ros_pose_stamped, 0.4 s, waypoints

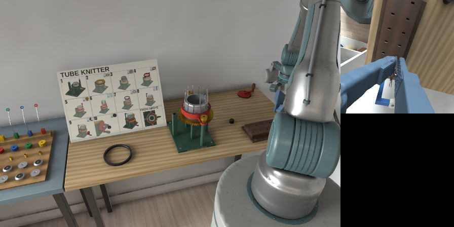R 509 -158 91, -1 0 -100, 96 28 -1, 4. Base. Camera -370 258 727, 80 4 -60, 4 -100 -3
pose: {position: {x: 0.5090, y: -0.1580, z: 0.0908}, orientation: {x: -0.600, y: -0.800, z: 0.004, w: 0.005}}
gripper: {position: 0.0039}
base: {forward: 0.0000, left: 0.0000, turn_left: 0.000}

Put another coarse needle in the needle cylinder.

pose: {position: {x: 0.5065, y: -0.1401, z: 0.2031}, orientation: {x: -0.619, y: -0.786, z: 0.003, w: 0.003}}
gripper: {position: 0.0000}
